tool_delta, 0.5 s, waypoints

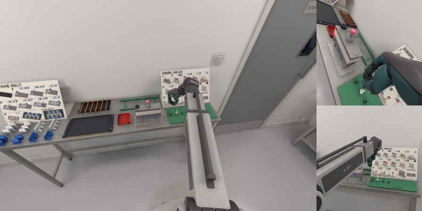R 97 611 688, -1 100 0, -65 0 76, 21, tips 15 28 122, 24 63 123, 6 64 122, -8 28 65, -17 31 57. Base. Head -12 43. Camera 786, 0 68 73, 100 0 0

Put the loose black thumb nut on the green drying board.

R426432591500499537485t502520492i498488497m500491497r500501498l501500501 B500500500
